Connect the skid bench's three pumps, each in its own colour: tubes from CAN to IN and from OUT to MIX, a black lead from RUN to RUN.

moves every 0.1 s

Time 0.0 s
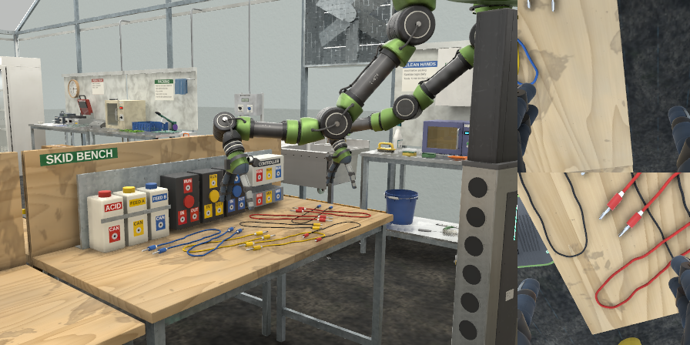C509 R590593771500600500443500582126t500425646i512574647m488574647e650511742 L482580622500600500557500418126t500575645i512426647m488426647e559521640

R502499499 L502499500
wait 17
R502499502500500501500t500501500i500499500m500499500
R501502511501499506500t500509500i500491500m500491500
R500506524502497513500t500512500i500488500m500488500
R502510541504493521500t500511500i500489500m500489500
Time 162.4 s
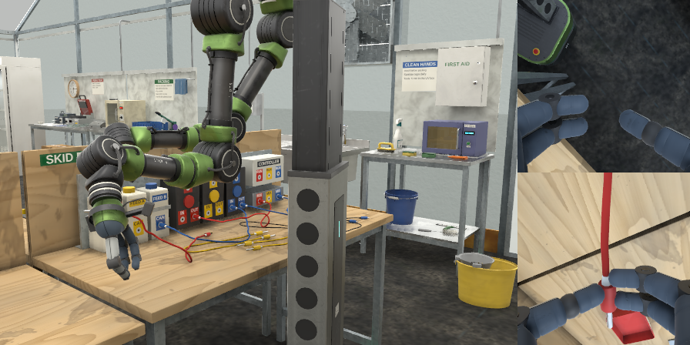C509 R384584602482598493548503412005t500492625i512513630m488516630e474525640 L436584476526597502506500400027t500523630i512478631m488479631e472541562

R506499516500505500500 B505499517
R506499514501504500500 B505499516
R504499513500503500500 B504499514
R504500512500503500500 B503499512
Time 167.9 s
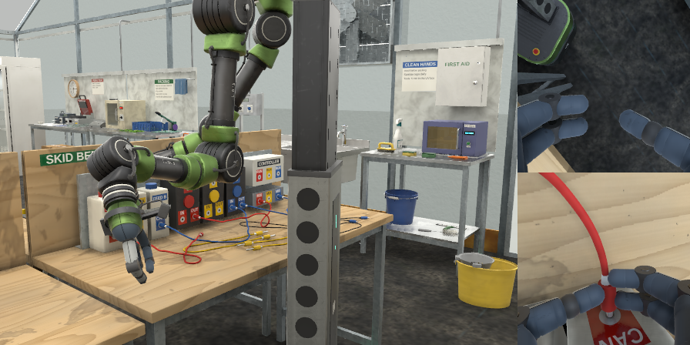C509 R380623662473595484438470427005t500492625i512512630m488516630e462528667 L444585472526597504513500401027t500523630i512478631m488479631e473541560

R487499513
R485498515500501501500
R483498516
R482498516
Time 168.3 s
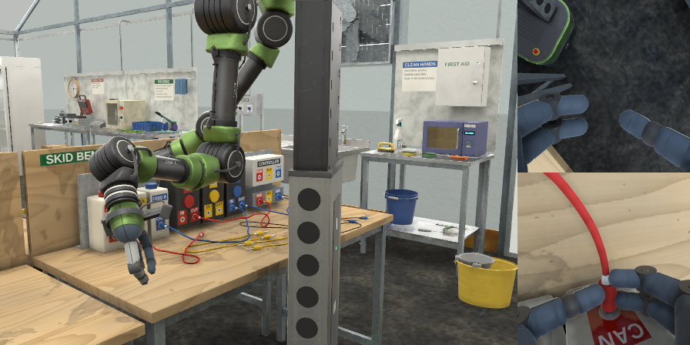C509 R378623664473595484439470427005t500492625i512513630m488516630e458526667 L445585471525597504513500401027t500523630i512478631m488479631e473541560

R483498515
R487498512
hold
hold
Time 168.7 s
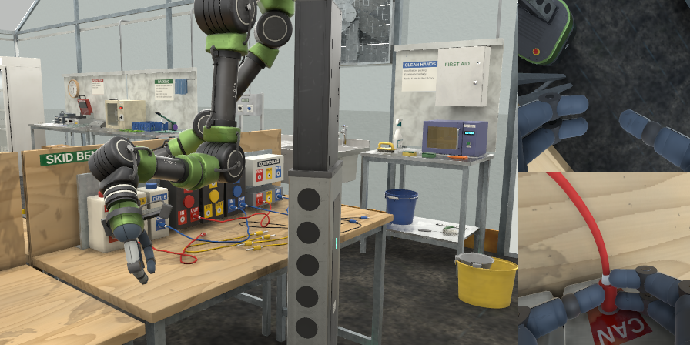C509 R377623664474595484439470427005t500492625i512513630m488516630e456524668 L444585472525597504513500401027t500523630i512478631m488479631e473541560

hold
hold
R495499506
R503499500
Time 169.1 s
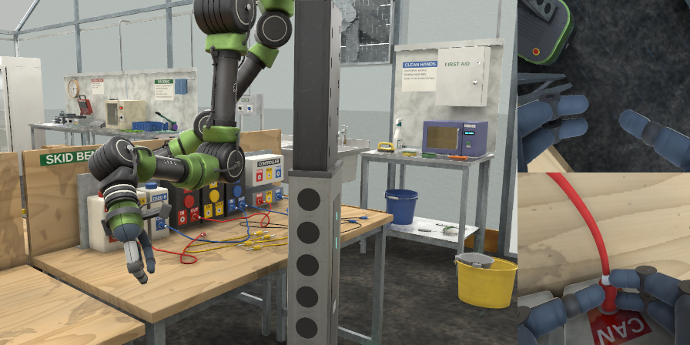C509 R377623664473595484439470427005t500492625i512513630m488516630e457525668 L444585472526597504513500401027t500523630i512478631m488479631e473541560

R505499499
hold
hold
hold
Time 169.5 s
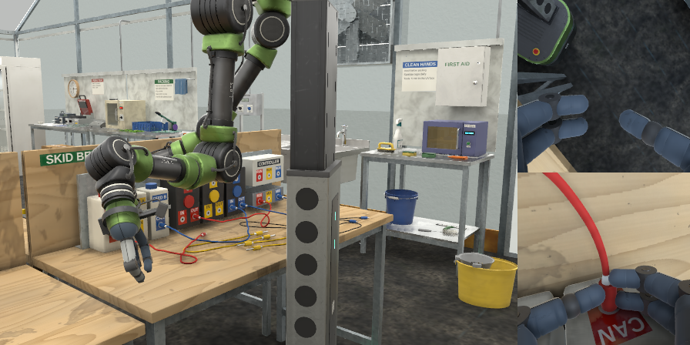C509 R378623664472595484438470427005t500492625i512513630m488516630e460527668 L443584473526597503513500401027t500523630i512478631m488479631e473541561

R503498499 B500500500
R502498499500500500500
hold
R502499500
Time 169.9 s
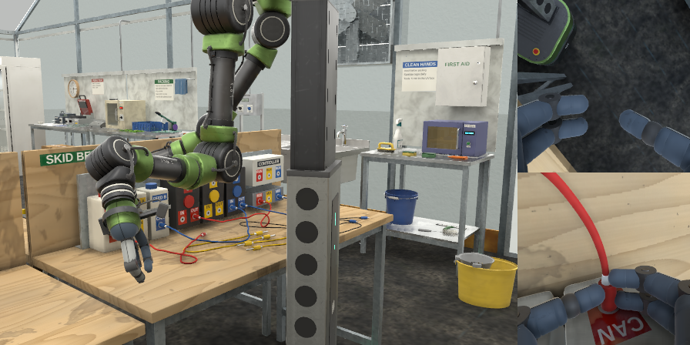C509 R378623664473595484438470427005t500492625i512513630m488516630e460527668 L443584473526597503513500401027t500523630i512478631m488479631e473541561

Rm500488494
Rt500507496i500491495m500491495
Rt500496501i500500499m500498498
Rt500487504i500507501m500504500
Rt500485504i500509501m500506501
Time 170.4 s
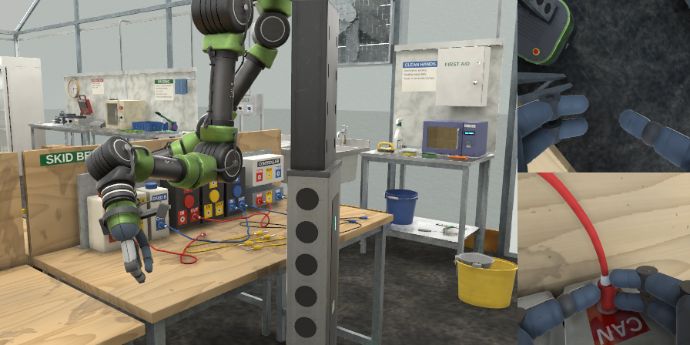C509 R378623663473595484438470427014t500485628i512515630m488517630e460527668 L443585473526597503513500401027t500523630i512478631m488479631e473541560

Rt500486503i500509501m500507501
Rt500494501i500505500m500504501
Rt500499500i500502500m500501500
R501499501
hold
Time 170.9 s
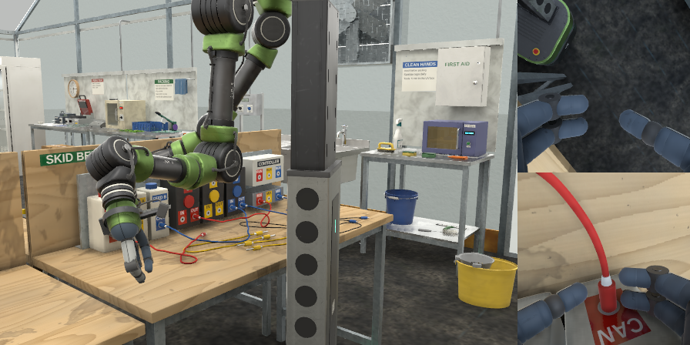C509 R378623664472595484438470427028t500477629i512522631m488522631e460527668 L443584473526597503513500401027t500523630i512478631m488479631e473541560

hold
R506494497
R512487493
R524476489500502502500
R537466488500505503500
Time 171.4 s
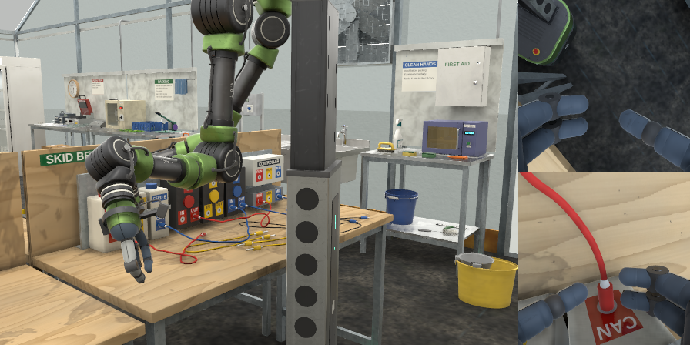C509 R381619661472595484438470428028t500477629i512522631m488522631e467531667 L443585473526597503513500401027t500523630i512478631m488479631e473541560

R548462492500511503500
R555462497500517504500
R557468507500522504500
R558474516500525504500
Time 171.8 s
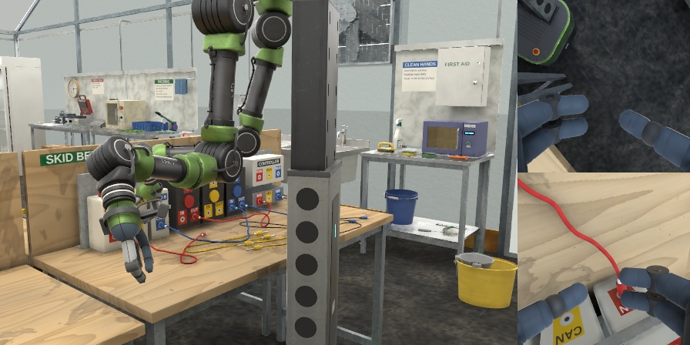C509 R399606660465593491428467440028t500477629i512522631m488522631e490539669 L443584473526597504513500401027t500523630i512478631m488479631e473541560

R556482527500527504500
R553489536500529505500
R549494543500530503500
R547497546500530501500
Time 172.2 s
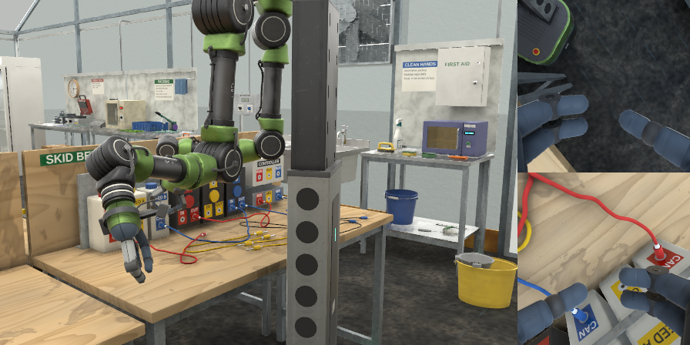C509 R417601671459591504413462467028t500477629i512522631m488522631e511542673 L443584473526597503513500401027t500523630i512478631m488479631e473541560

R545500548500530499500
R543503548501529498500
R541510548501526497500
R539517547501524497500
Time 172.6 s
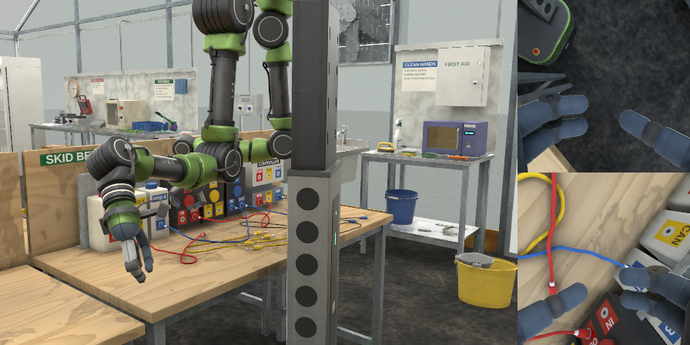C509 R432602689464592517407464499028t500477629i512522631m488522631e522541671 L443584473526597503513500401027t500523630i512478631m488479631e473541560

R534524544500519495500
R528528539499514492500
R522528532497508489500
R517524526496504487500
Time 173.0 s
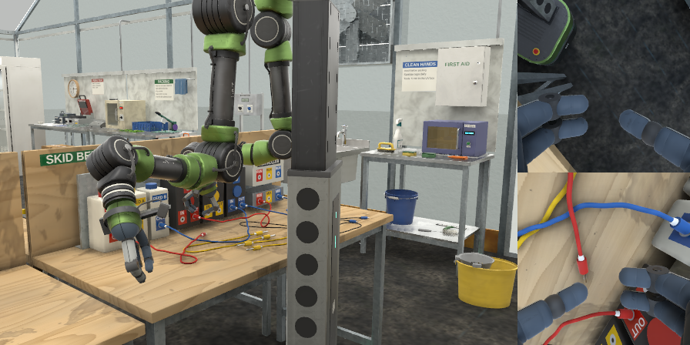C509 R443611703476595522406472518028t500477629i512522631m488522631e521541669 L443584473526597503513500401027t500523630i512478631m488479631e473541560

R510516517496501490500
hold
hold
hold
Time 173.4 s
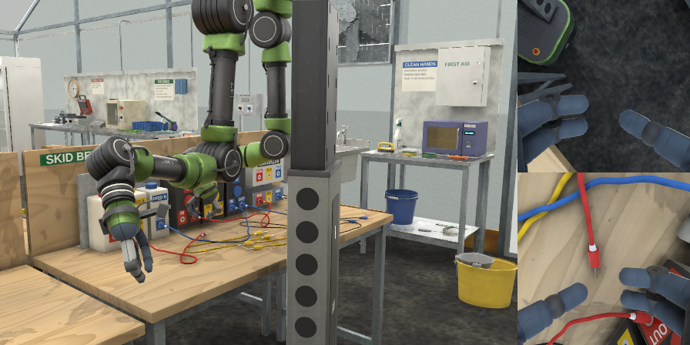C509 R446616707485597518404481520028t500477629i512522631m488522631e516541670 L443584473526597503513500401027t500523630i512478631m488479631e473541560

R501507499497499500500
R501516499493498500500
R500527499489496500500
R500532500487495500500
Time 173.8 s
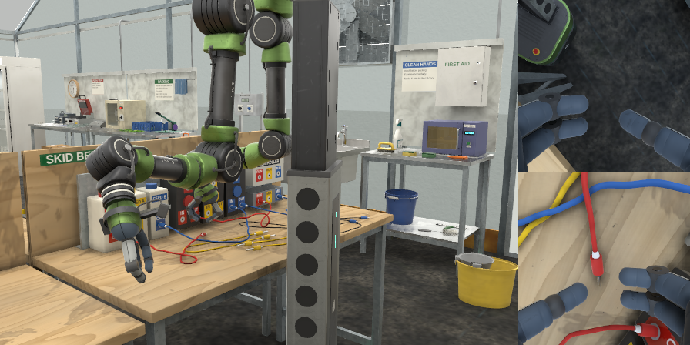C509 R446620707485598512403483519028t500477629i512522631m488522631e514541671 L443584473526597503513500401027t500523630i512478631m488479631e473541560

R501532499
R501527500495498500500
R501520499
R501512500
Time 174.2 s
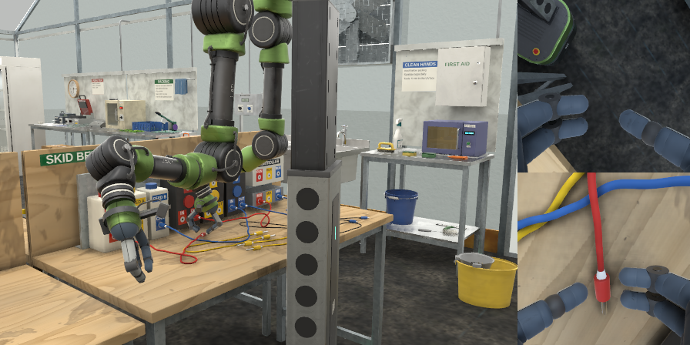C509 R446631706485599502403485517028t500477629i512522631m488522631e509542673 L443584473526597503513500401027t500523630i512478631m488479631e473541560

hold
hold
R501500501
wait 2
R500501500t500505500i500495500m500495500
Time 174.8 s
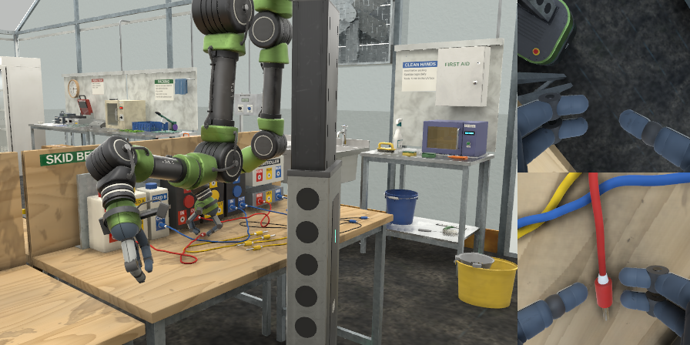C509 R446632706485599502403485517027t500477629i512522631m488522631e509542673 L443584473526597503513500401027t500523630i512478631m488479631e473541560

R500502500501500500500
R500505500t500505500i500495500m500495500
R501507501t500505500i500495500m500495500
Rt500505500i500495500m500495500
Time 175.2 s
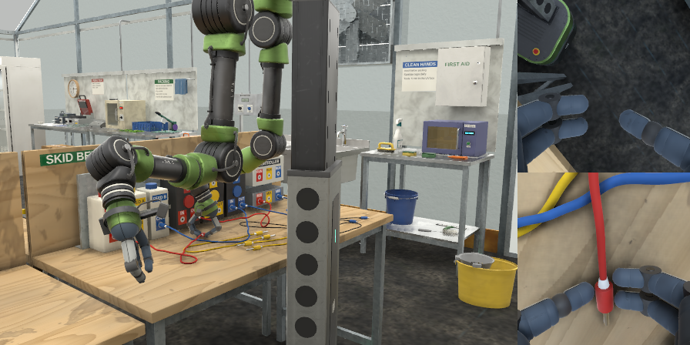C509 R446634706485599503403485517015t500484629i512516631m488516631e508541673 L443584473526597503513500401027t500523630i512478631m488479631e473541560

Rt500505500i500495500m500495500
R501500500t500500501i500495500m500499500
Rt500499500i500495500
Rt500504498i500498499m500497499
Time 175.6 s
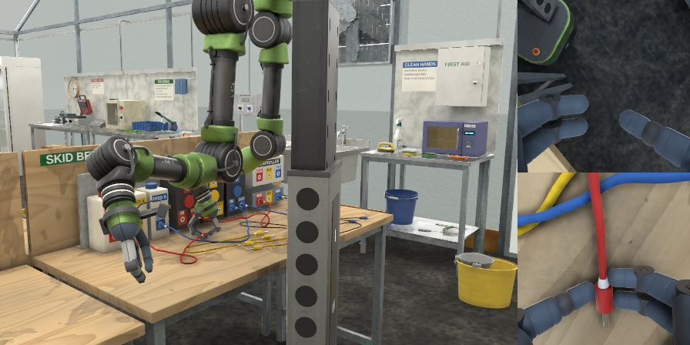C509 R446634706485599503403485517011t500484630i512511631m488514631e508541673 L443584473526597503513500401027t500523630i512478631m488479631e473541560

Rt500511494i500494496m500492496
Rt500517489i500490493m500487493
Rt500517488i500488492m500486492
Ri500488493
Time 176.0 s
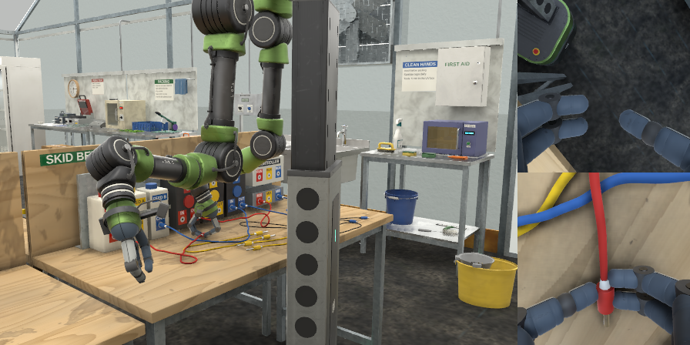C509 R446634706485599503403485517007t500488628i512511630m488514630e508541673 L443584473526597503513500401027t500523630i512478631m488479631e473541560

Rt500515490
hold
Ri500489494m500487493
Rt500509494i500494496m500491495
Rt500498499i500503499m500501498
Rt500491501i500510500m500507500
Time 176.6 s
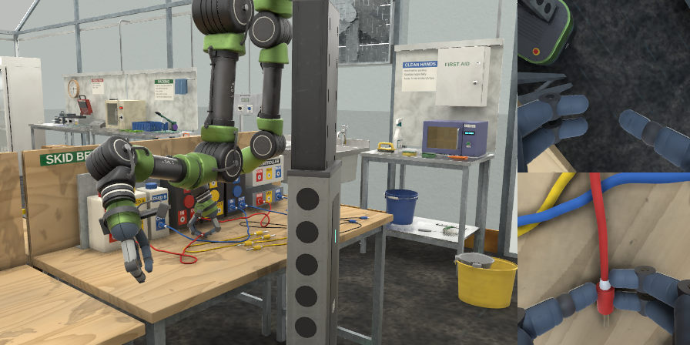C509 R446634706485599503403485517010t500486628i512513630m488515630e508541673 L443584473526597503513500401027t500523630i512478631m488479631e473541560

Rt500490502i500510501m500508500
Rt500490502i500509501m500508501
Rt500496501i500504501m500504501
Ri500501500m500501500
Rt500499500
hold
R501499500t500499501
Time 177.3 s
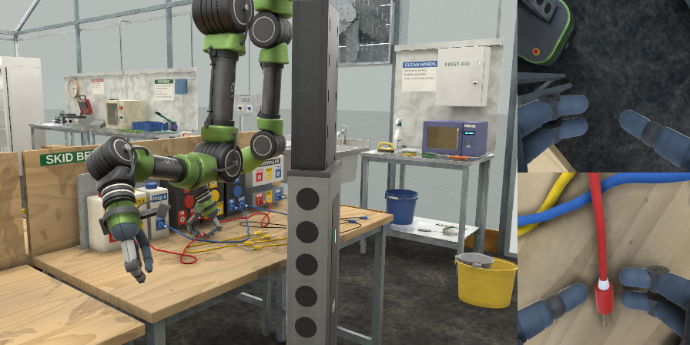C509 R446634706485599503403485517027t500478629i512522630m488522631e508541673 L443584473526597503513500401027t500523630i512478631m488479631e473541560

R501493500
R501485500500500501500t500499501
R501474500501500502500
R502467500501500503500t500501499
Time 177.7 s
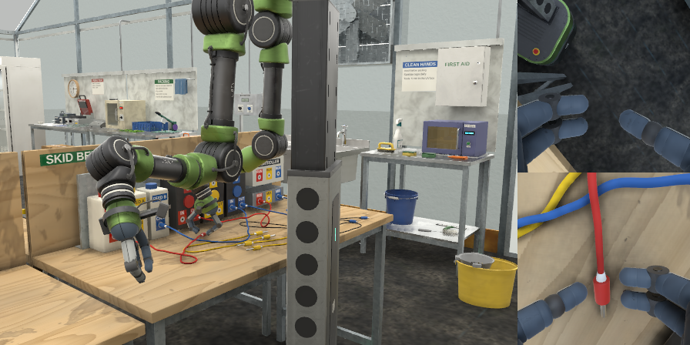C509 R445630706484599504403484517028t500477630i512522630m488522631e510542672 L443584473526597503513500401027t500523630i512478631m488479631e473541560

R502465500501500503500
R501468500501500503500t500501500
R501475500
R501482501501500501500
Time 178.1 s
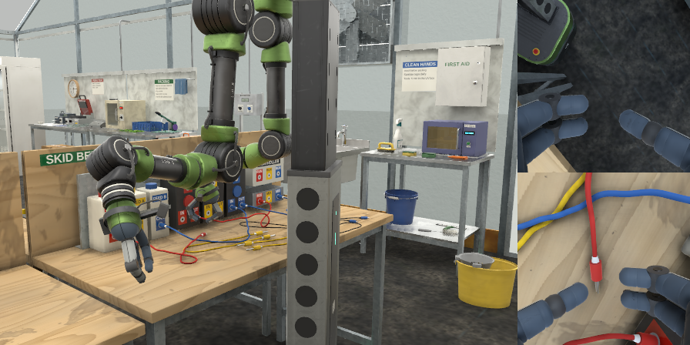C509 R446618706481598505403480516027t500478630i512522630m488522631e515541670 L443584473526597503513500401027t500523630i512478631m488479631e473541560

R501490501
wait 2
R501499500
hold
R501501500
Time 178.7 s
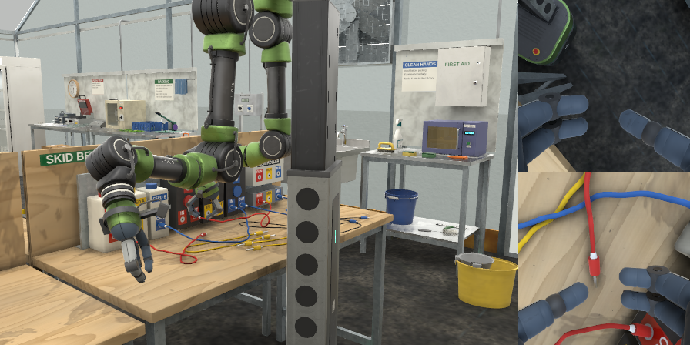C509 R446616706481598506403480516027t500478630i512522630m488522631e516541670 L443584473526597503513500401027t500523630i512478631m488479631e473541560

R501507500
R500515501499501499500
R500523501498502497500
R500529501498502496500
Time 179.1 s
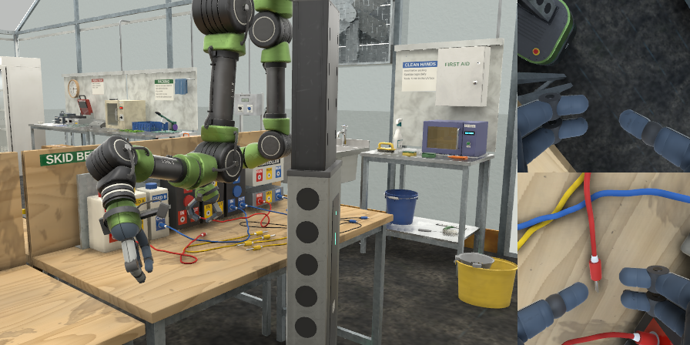C509 R445620706482598505403481517027t500478630i512522630m488522631e514541671 L443584473526597503513500401027t500523630i512478631m488479631e473541560

R501529500
R501525500499501499500
R501517500
R501511501
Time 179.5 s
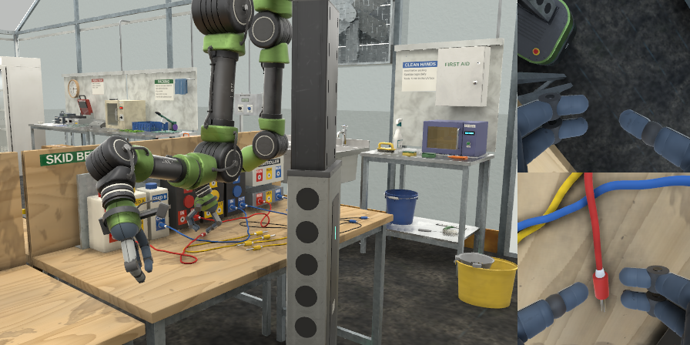C509 R445630706485599504403484519027t500478630i512522630m488522631e510542673 L443584473526597503513500401027t500523630i512478631m488479631e473541560

hold
hold
hold
hold
R501501500
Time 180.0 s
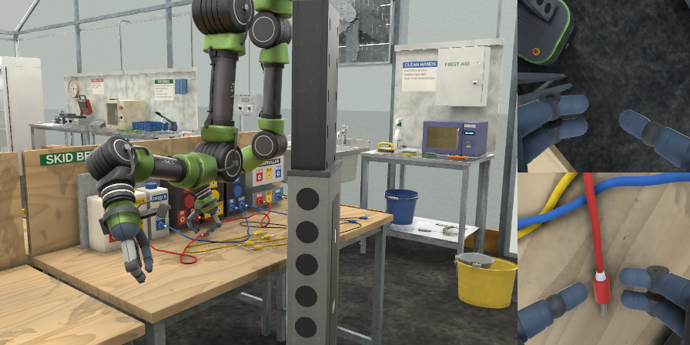C509 R445631707485599504403484519027t500478630i512522630m488522631e509542673 L443584473526597503513500401027t500523630i512478631m488479631e473541560

R502503500
R502505500
R502506500500499500500
R501506500
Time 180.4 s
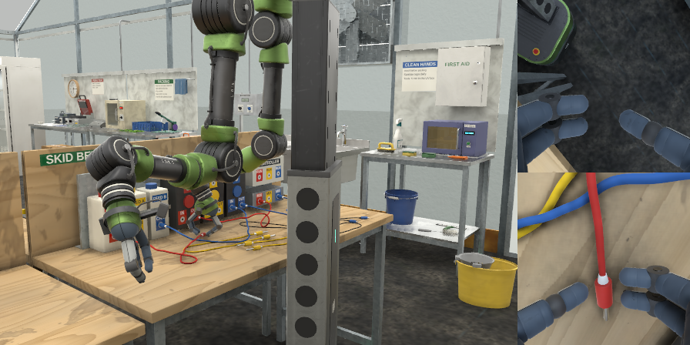C509 R446633706485599503403484519027t500478630i512522630m488522631e509542673 L443584473526597503513500401027t500523630i512478631m488479631e473541560

R501506500
R501505500
R500505500
R501500500
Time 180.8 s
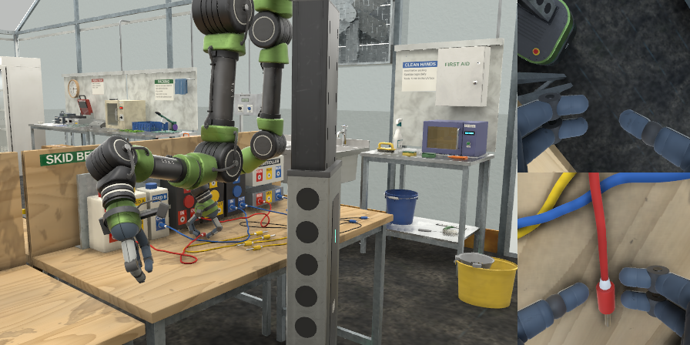C509 R446634706485599503403485518027t500478629i512522630m488522631e508541673 L443584473526597503513500401027t500523630i512478631m488479631e473541560

Rt500499500
hold
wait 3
Rm500499500
R500500501t500504500i500495500m500495500
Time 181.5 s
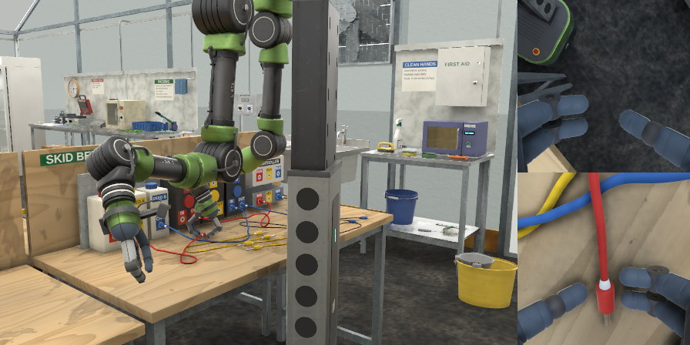C509 R446634706485599503403484518027t500477629i512522630m488522631e508542673 L443584473526597503513500401027t500523630i512478631m488479631e473541560

R500501501
Rt500505500i500495500m500495500
Rt500505500i500495500m500495500
Rt500504500i500495500m500495500
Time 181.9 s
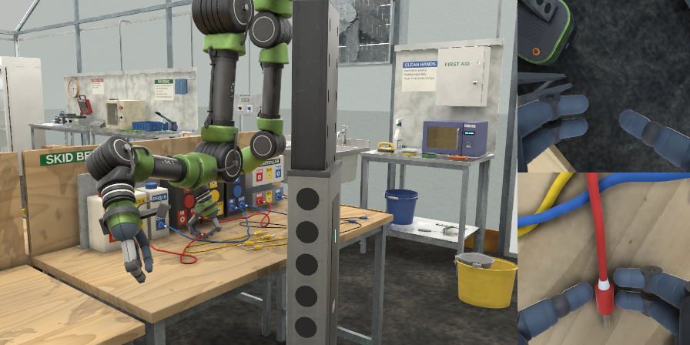C509 R446635706485599503403484518017t500483629i512516630m488516631e508541673 L443584473526597503513500401027t500523630i512478631m488479631e473541560

Rt500504500i500495500m500495500
Ri500495500m500499500
Rt500499500i500495500m500501500
Rt500501500i500499500m500499499
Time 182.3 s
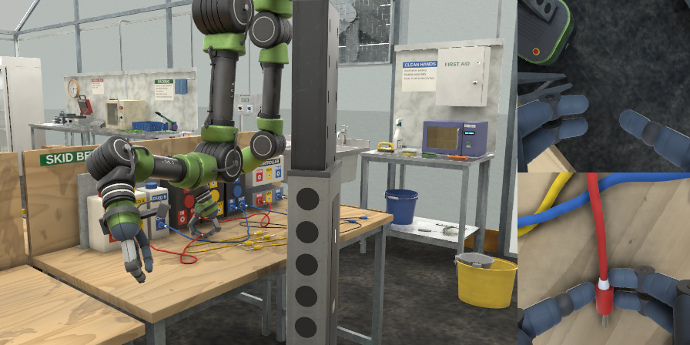C509 R446635706485599503403484518011t500485630i512511631m488515631e508541673 L443584473526597503513500401027t500523630i512478631m488479631e473541560

Rt500507496i500496497m500494497
Rt500513492i500492495m500489495
Rt500517489i500488493m500486493
hold
